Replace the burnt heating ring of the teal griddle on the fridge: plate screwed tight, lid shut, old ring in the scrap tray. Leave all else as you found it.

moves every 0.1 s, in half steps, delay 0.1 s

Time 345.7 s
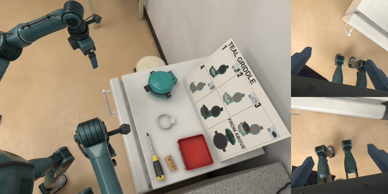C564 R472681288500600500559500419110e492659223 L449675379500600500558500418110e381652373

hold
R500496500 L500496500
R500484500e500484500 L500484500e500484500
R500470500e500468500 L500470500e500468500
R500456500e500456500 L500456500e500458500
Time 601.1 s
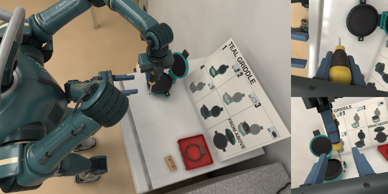C564 R497670347596516522523499403050e482607298 L509669350496600496597505522029e463620410

L481498493
L492500497
hold
hold
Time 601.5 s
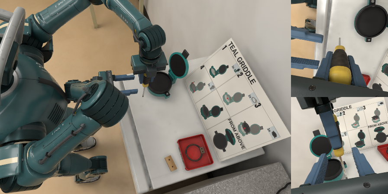C564 R497670347596516522523499403050e482607298 L507669349495600495597506522029e463620411

hold
hold
L500498500
L498498499
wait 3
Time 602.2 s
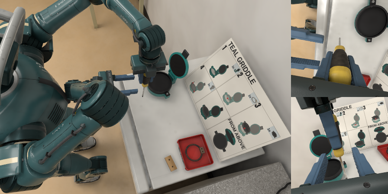C564 R497670347596516522523499403050e482607298 L506669349495600495597506522029e463620411

R510506506501500498500
R520512513502500497500
R533514516502500497500
R539512513
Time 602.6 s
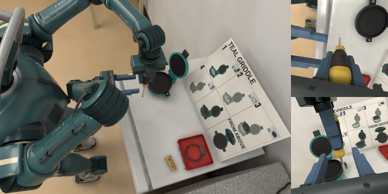C564 R500672349596515523523500403050e482608299 L507669349495600495597506522029e463620411

R539510510
R532506508
R518502504
hold
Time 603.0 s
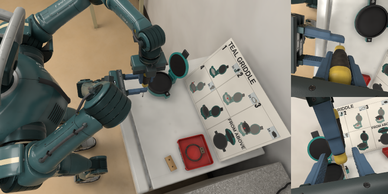C564 R508674351596514523523500403050e483609298 L507669349495600495597506522029e463620411

hold
hold
R500500500500500500460
R500500500500502500460
R500500500500502500460
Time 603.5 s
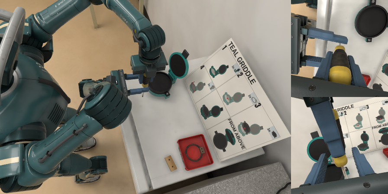C564 R508674351596514522522500403041e483609298 L507669349495600495597506522029e463620411

R500500500500500500460
R500500500
hold
hold
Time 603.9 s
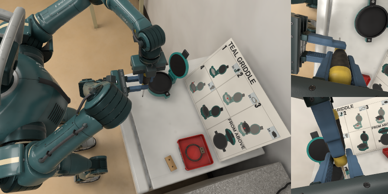C564 R508674351596514522522500403027e483609298 L507669349495600495597506522029e463620411

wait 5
L500500500498500499521
hold
hold
hold
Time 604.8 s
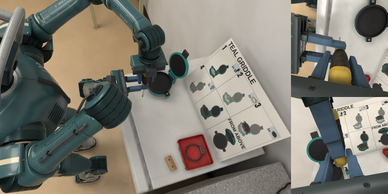C564 R508674351596514522522500403027e483609298 L507669349496600495597505522047e463620411

hold
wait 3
L502486501
L502460504
L508442510501508498500
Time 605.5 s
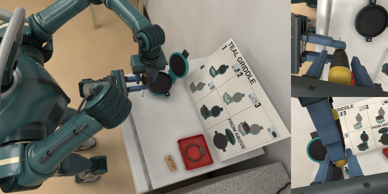C564 R508674351596514522522500403027e483609298 L507667349496600495597505522050e462618411

L518436520502520497500
R506502490499500506500 L536450537505542491500
R520504468497500517500 L555476555508568486500
R539506444493500531500 L569502571513588482500
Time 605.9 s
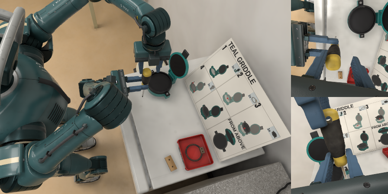C564 R510674348596520522522500403027e484607293 L514655357501600498600499493050e462616410

R558508430490500543500 L577518581518600483500
R563508417489500552500 L579524582521600485500
R557508401490500555500 L577528581525596487500e502516508
R543512397496504556500 L572530570522580490500
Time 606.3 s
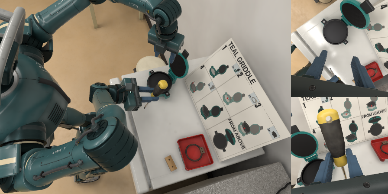C564 R520676334585548519522500403026e486601261 L528659371511599506577495436050e463621412

R528518405506512555500e488532352 L562534555516556493500
R516528418518526554500 L550536538509532496500
R505540428526542554500 L536534525
R494546437530556551500 L522522514501504498500
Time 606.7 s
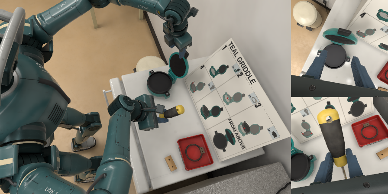C564 R526682313559579514502517401026e484609236 L541667382518598510549500413050e465625411

R487550440531566549500 L509510505
R485552441527572547500 L502502501
R482550442523576547500
R484548443517576546500e503544472 L500500500
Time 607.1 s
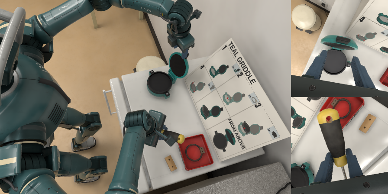C564 R523692300534594508447526420026e484617227 L542668383519598510549500413050e465626411

R484548443510578544500e504544474
R484552446504574540500e505536484
R485556453500564535500
R489558465499548525500e508538491
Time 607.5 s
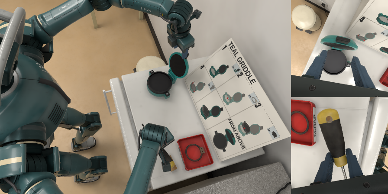C564 R519703289507600501409507460026e485625223 L542668383519598510549499413050e465626411

R493554477498530515500e510540495
R498540487497516508500
R500518496
hold
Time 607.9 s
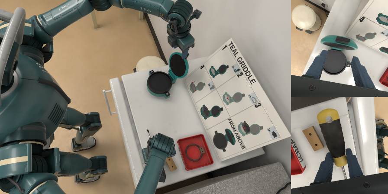C564 R519711286500600500403499474026e487631223 L542668383519598510549499413050e465626411

hold
hold
R500512500 L510510506
R500526500 L520522510502498501500
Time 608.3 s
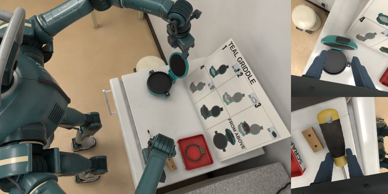C564 R518713286500600500403500474026e487631223 L543669384519598510549500413050e465626411

R502540501498498499500 L529534513
R502544501 L533536516
R500540500 L527532517
R500530500 L522524514
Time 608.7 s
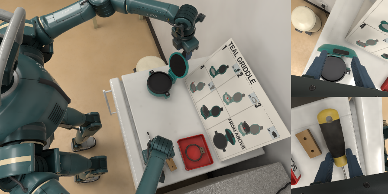C564 R519721286500600499404500473026e489635225 L549676386518598511550500413050e469631406

R500520500 L512512507
R502512501 L503504502
hold
R500506500
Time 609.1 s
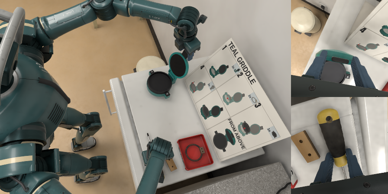C564 R519723286500600499404500473026e489636225 L550677387518598511549500413050e469632405

hold
hold
R500500500
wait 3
R500500500500500500518 L500500500500500500480
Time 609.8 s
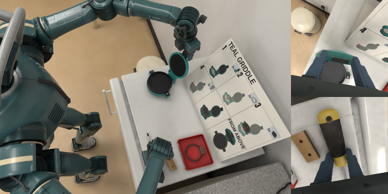C564 R519723286500600499404500473026e489636225 L550677387518598511550500413050e469632405

hold
hold
hold
L500500500500500500497
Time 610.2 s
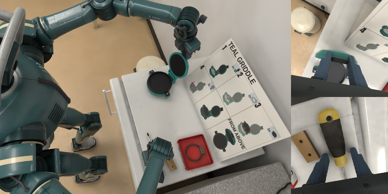C564 R519723286500600499404500473044e489636225 L550677387518598511550500413032e469632405

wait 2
R500488500
R499470502
R501446503
R499428502
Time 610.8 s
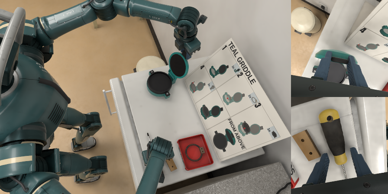C564 R519717286501600499404500473044e488634224 L550677387518598511550500413032e469632405

R499418502500498500500 L494498499
R500416500 L487498494501500498500
R500428500e486466496 L475496487502500497500
R497444501e490470501 L466496479503500495500
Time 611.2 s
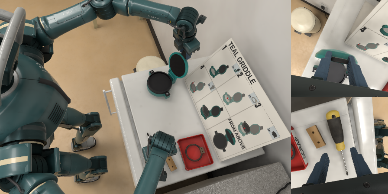C564 R519700286501600499404501473044e485628222 L548677386520597512550500413032e468631408

R499468502e496486500 L453498473504500493500
R500488500 L443500467504500493500
L436508463505500491500
L434514462505500491500
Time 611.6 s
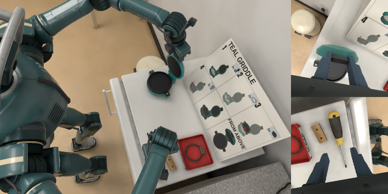C564 R519696286501600499404500473044e484626221 L537676379527595516550501413032e463627417

L434522462504500490500
L438528464504500490500
L441536466506500490507
L445544468506500490500
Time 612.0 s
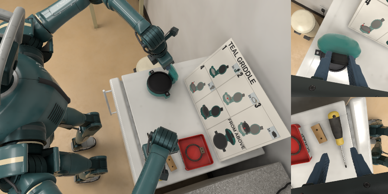C564 R519696286501600499404500473044e484626222 L525681373533592519550500413032e459627421

L448550470506500490500
L453556473505500491500
L460562478505500491500
L468564480506500490500
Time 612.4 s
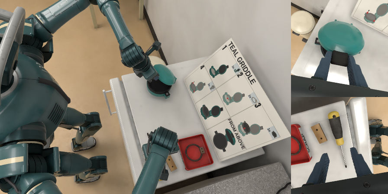C564 R519696286501600499404500473044e484626222 L515692367541588524550500413032e461630421

L475562487505500491500
L482554491504500493500
L490544494503500495500
L495534497502500497500
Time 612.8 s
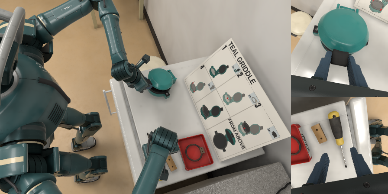C564 R519696286501600499404500473044e484626222 L510704364547584527549500413032e464635418

L497522498502500497500
L498516499
L500512500
L500508500500500500500
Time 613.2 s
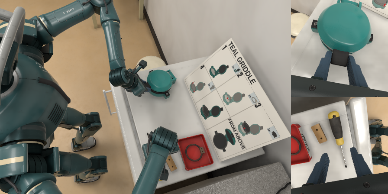C564 R519696286501600499404500473044e484626222 L510708364549583528549500413032e465637417

L500508500
L500508500
L500508500500500500500
L500506500
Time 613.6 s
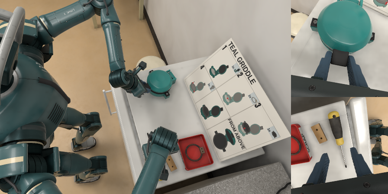C564 R519696286501600499404500473044e484626222 L510710364549582528549501413032e465638417

L500506500
L500504500500500500500
L500504500
hold
hold
L500500500
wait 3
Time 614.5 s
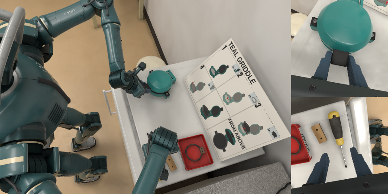C564 R519696286501600499404500473044e484626222 L510710364550582529549500413032e465639417

L500500500500500500528
hold
hold
hold
hold
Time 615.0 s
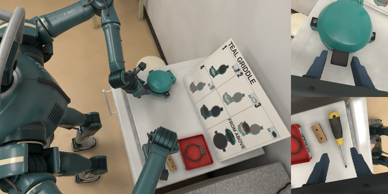C564 R519696286501600499404500473044e484626222 L510710364550582529549500413060e465639417

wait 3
L498498499
L493490496
L486480492
L476462485
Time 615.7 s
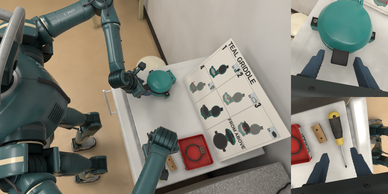C564 R519696286501600499404500473044e484626222 L508708363550582528549500413060e465637417

L470448484
L466436479
L466434479
L471442482
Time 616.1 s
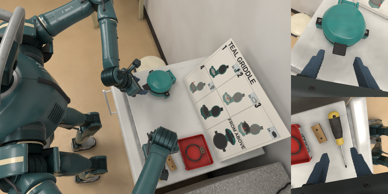C564 R519696286501600499404500473044e484626222 L502698360550582528549500413060e464631416

L477456488
L487476494
hold
hold
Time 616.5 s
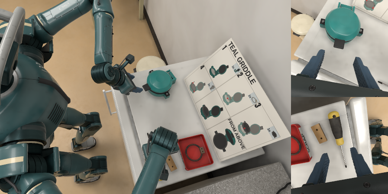C564 R519696286501600499404500473044e484626222 L498690358550582529549500413060e464627415

hold
hold
hold
hold
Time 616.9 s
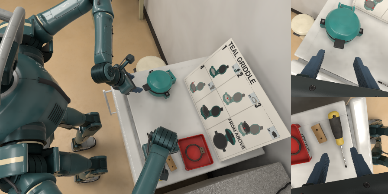C564 R519696286501600499404500473044e484626222 L498690358550582529549501413060e464627415

hold
hold
hold
